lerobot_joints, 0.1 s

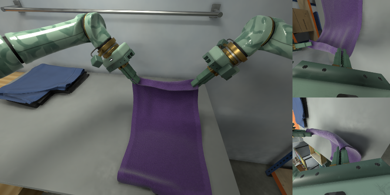R joints 113 33 -94 71 -77 86 -10, 621 -102 985, -3 61 -79, 33 -74 -58, 3. L joints 112 33 -92 71 -79 87 -10, 621 110 983, -3 -61 -79, 32 75 -58, 4. Torso joints 211. Base. Head 8 40. Camera 209 12 1253, 76 11 -64, 14 -99 0
{"right_j1.pos": 113.1, "right_j2.pos": 32.5, "right_j3.pos": -93.8, "right_j4.pos": 70.9, "right_j5.pos": -76.7, "right_j6.pos": 85.5, "right_j7.pos": -10.1, "right_grip.pos": 3, "left_j1.pos": 111.8, "left_j2.pos": 33.3, "left_j3.pos": -91.9, "left_j4.pos": 71.0, "left_j5.pos": -78.8, "left_j6.pos": 87.0, "left_j7.pos": -10.5, "left_grip.pos": 4, "t1.pos": 211.1, "forward.pos": 0.0, "left.pos": 0.0, "turn_left.pos": 0.0, "pan.pos": 8.1, "tilt.pos": 40.0}

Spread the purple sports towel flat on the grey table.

{"right_j1.pos": 110.9, "right_j2.pos": 28.2, "right_j3.pos": -94.3, "right_j4.pos": 61.7, "right_j5.pos": -76.6, "right_j6.pos": 86.8, "right_j7.pos": -15.7, "right_grip.pos": 0, "left_j1.pos": 109.8, "left_j2.pos": 29.1, "left_j3.pos": -92.5, "left_j4.pos": 61.9, "left_j5.pos": -78.7, "left_j6.pos": 88.1, "left_j7.pos": -16.1, "left_grip.pos": 0, "t1.pos": 211.1, "forward.pos": 0.1, "left.pos": 0.0, "turn_left.pos": 0.0, "pan.pos": 8.1, "tilt.pos": 40.0}
